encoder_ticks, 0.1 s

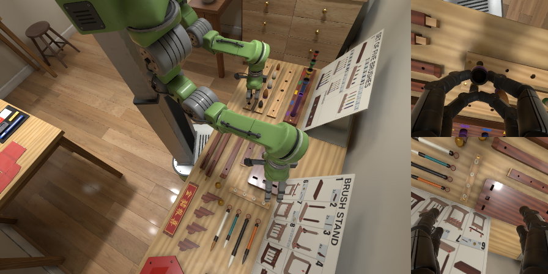R joints 39 -25 94 46 115 153 -14, 383 -446 178, 0 0 -100, 0 100 0, 126, tips 18 -74 147, 18 74 147, -18 74 147, -18 -74 147. L joints -38 -40 83 59 45 -127 -19, 350 -10 64, 0 0 -100, 20 98 0, 20, tips 18 17 146, 18 -19 146, -18 -5 141, -18 4 140. Torso joints 722. Base. Camera 279 -664 866, -16 47 -87, 99 7 -15
2496,1762,3113,2575,3360,3793,1888,126,18,-74,147,18,74,147,-18,74,147,-18,-74,147,1620,1589,2997,2716,2560,602,1836,20,18,17,146,18,-19,146,-18,-5,141,-18,4,140,722,0,0,2048

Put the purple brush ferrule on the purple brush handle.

2496,1764,3108,2577,3361,3791,1890,126,18,-74,147,18,74,147,-18,74,147,-18,-74,147,1626,1637,3031,2710,2653,465,1916,5,18,-18,124,18,29,113,-18,25,119,-18,-27,118,723,0,0,2048
